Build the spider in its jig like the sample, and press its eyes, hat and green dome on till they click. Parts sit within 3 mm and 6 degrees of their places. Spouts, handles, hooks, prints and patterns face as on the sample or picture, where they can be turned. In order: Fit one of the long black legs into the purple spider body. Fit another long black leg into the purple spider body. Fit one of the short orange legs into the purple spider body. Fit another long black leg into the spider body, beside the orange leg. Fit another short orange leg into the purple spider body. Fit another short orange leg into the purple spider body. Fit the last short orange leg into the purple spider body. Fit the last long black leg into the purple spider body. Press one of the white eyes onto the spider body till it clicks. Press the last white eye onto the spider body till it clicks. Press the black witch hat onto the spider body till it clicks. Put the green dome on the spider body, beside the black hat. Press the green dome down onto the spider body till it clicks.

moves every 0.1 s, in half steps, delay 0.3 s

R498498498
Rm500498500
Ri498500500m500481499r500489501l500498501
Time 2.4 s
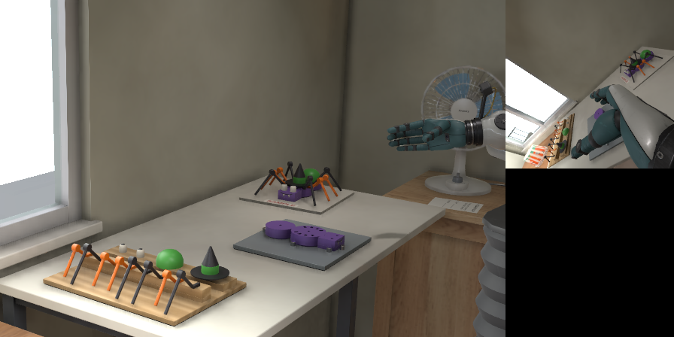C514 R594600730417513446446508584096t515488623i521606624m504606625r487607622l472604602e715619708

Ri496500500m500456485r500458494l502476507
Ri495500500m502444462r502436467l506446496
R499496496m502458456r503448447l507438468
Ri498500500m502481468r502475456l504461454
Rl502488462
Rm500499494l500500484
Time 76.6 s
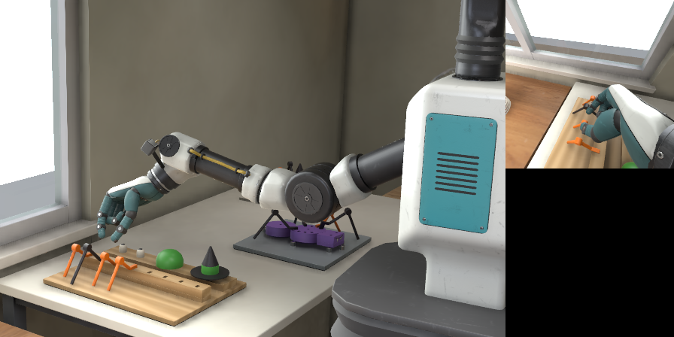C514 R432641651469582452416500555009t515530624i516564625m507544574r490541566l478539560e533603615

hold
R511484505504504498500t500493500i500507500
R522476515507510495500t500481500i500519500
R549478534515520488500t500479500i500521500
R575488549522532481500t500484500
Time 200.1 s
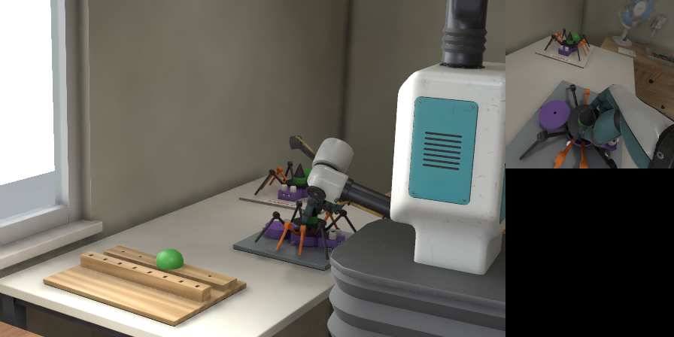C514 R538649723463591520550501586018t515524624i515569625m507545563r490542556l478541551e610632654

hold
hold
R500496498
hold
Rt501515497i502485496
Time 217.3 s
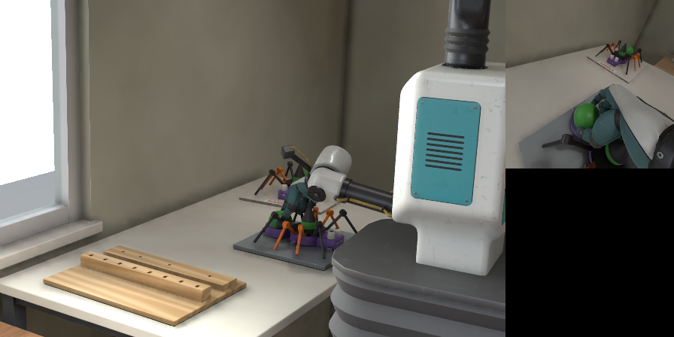C514 R522655733454589502500498600029t520520624i513584623m506545563r490543556l478541551e610627662

hold
R498512500t500540484i509448484r500501499
R500502502t498533489i507455489l500501499
R501498504t498525493i506462494
R500494502t497519496i505469497
R500492498t497518496i504475497
R499490496t498517497i502479497
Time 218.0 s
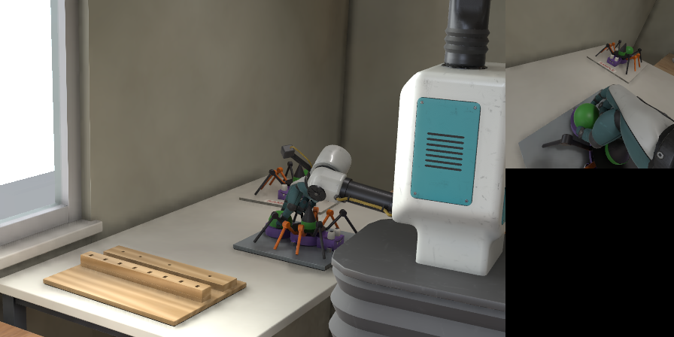C514 R522655733454589501500499600029t520520624i513584623m506545562r490543556l478542551e610627662

Rt500516498i501482498
Rt501515498i501483498l501500501
Rt502515498i502484498
Rt502515498i502485498
Rt502514498i502486498
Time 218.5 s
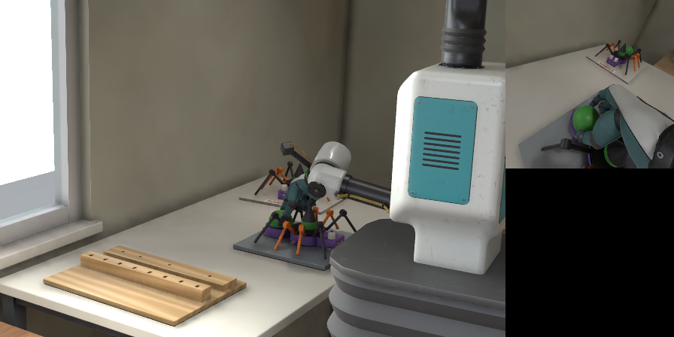C514 R522654734454589501501500600033t517515624i514580625m506545562r490544555l478542550e611626664

R500494498
R500488498t501513498
R500482498
R500480498i501487499
R498484496t502513499
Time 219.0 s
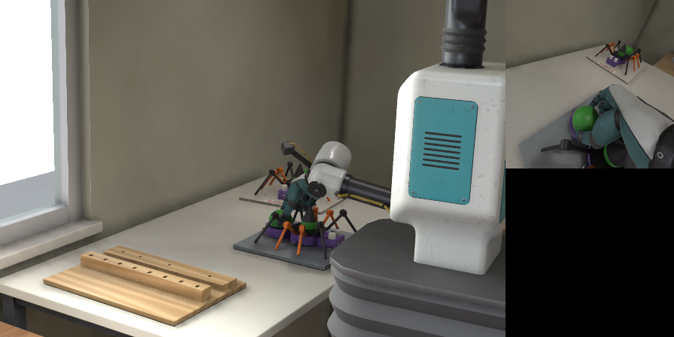C514 R522654734454589501501500600033t519514625i514580625m506545562r490544555l478542551e611626664

hold
Rt502515498
R500496498
hold
Rt500513498
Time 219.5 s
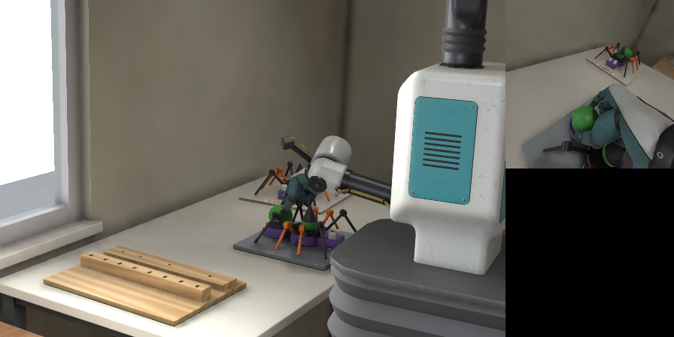C514 R522650734454589501501500600033t520514625i514579625m506545562r490544555l478542551e611625665

R502498498
R504500499502500502500
R502502500
R502506498
R499508496
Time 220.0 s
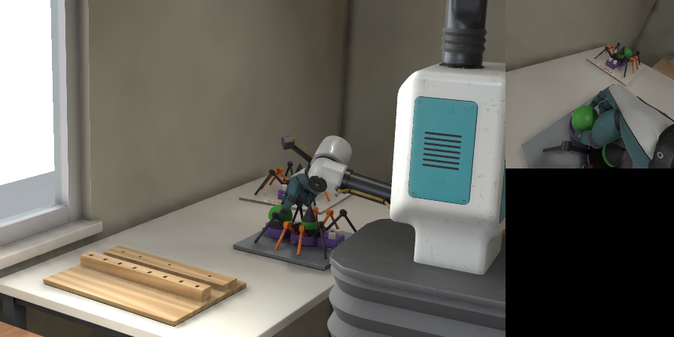C514 R522651734454589501500500600033t521514625i514580626m506545562r490544555l478542551e611625665

R500508498
hold
hold
hold
R500498498t501528494i503476495m500500502r500499502l501499501
